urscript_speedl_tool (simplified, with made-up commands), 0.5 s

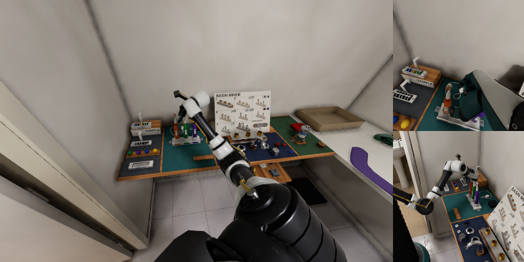R -94 431 643, -47 88 0, -7 -4 100, 31, tips 16 15 124, 16 79 125, 6 43 72, -10 40 64, -21 39 60. Base. Head -44 39. Camera 637, 1 64 77, 100 -1 0

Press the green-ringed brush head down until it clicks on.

speedl(in_tool([0.026, 0.001, -0.046, 0.00, 0.00, 0.00]), a=5)
rq_move(171)
set_thumb([0.000, 0.000, 0.000])
set_index([0.000, 0.000, 0.000])
set_middle([-0.001, 0.002, 0.005])
set_ring([-0.001, -0.001, 0.005])
set_little([0.000, 0.000, 0.000])
set_base([0.000, 0.000, 0.000])
set_head([0.00, 0.00])
